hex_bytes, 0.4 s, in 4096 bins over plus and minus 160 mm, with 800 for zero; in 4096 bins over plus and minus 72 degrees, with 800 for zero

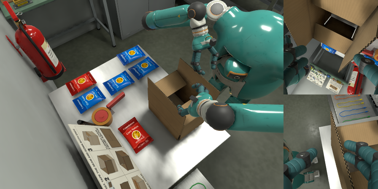R 252 654 516, 26 77 -59, -90 -3 -44, 45, tips 0 -32 145, 12 30 147, -12 30 147. L 151 642 366, -15 73 66, -68 41 -61, 79, tips 0 48 146, 12 -48 146, -12 -47 147. Base. Camera 987, -4 86 52, 100 4 0

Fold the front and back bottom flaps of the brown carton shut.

84176181A7F583F830A428008008008008008008008008007EF83C7CF8337B67E35F9800800800800800800800800800800800800
